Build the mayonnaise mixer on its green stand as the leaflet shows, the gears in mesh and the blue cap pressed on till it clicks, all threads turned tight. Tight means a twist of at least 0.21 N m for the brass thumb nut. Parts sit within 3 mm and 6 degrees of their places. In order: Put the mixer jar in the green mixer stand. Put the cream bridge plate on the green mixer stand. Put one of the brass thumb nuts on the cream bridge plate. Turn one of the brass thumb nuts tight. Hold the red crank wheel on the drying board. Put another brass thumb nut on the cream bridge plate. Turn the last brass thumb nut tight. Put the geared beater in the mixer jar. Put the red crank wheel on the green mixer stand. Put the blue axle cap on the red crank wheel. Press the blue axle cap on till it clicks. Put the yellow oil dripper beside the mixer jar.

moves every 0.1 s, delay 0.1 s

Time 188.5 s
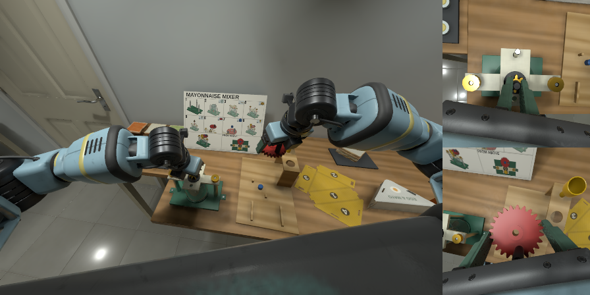C544 R545585340491593537597500524089e621555299 L477609331511593535595500468013e397563289 E492544

hold
hold
L500500500500500500519
hold
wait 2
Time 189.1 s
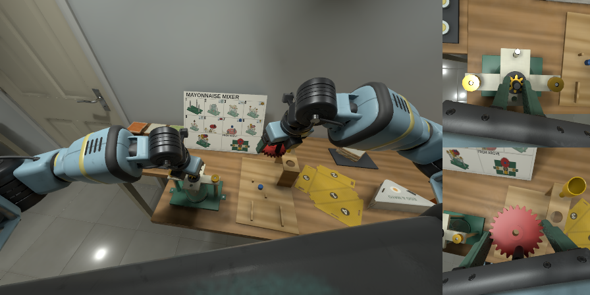C544 R545585340491593537597500524089e621555299 L477609331511593535595500468032e397563289 E492544

hold
R492500500500498500500 L500493500
R481501501500495500500 L500483500
R469502501500491500500 L495473499499499500500
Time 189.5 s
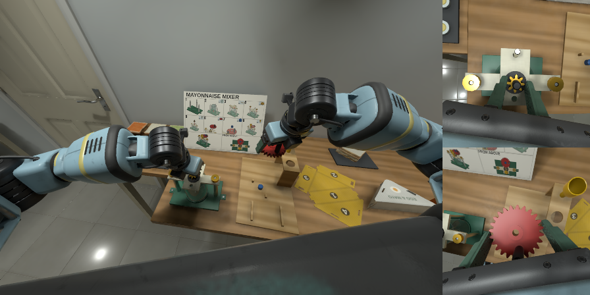C544 R542585340490593536596500527089e618555301 L477607331512593535595500468032e397561290 E492544

R459503501500488500500 L487468498499497500500
R452504502500487500500 L475471496500495500500
R450504502500487500500 L463481494499492500500
R450504501500486500500 L456487493499490500500
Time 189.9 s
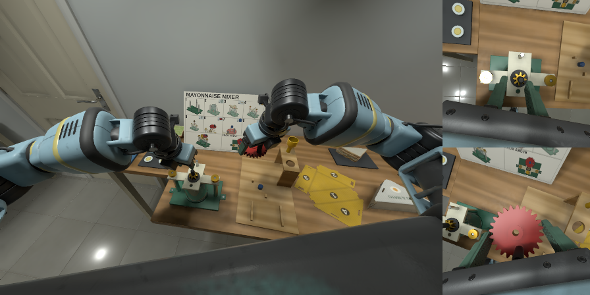C544 R522587341483593533589500545089e603558310 L467594330509593534597500476032e390556286 E492544

R450503501500485500500 L455488492499490500500
R451503501500486500500 L455489492499490501500
R452504501500487500500e462498512 L455489492499490501500e473490472
R455508501500487501500 L457490492499491500500
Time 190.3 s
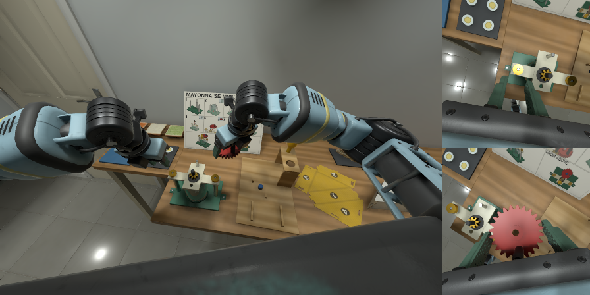C544 R500589341477593528578500563089e586558317 L447589326503594534600500491032e377553274 E492544

R461514501500488501500 L460490493500491500500
R475519501500493500500 L469493495499493500500
R489519500500497500500 L478494497499495501500
R498512500 L488496498
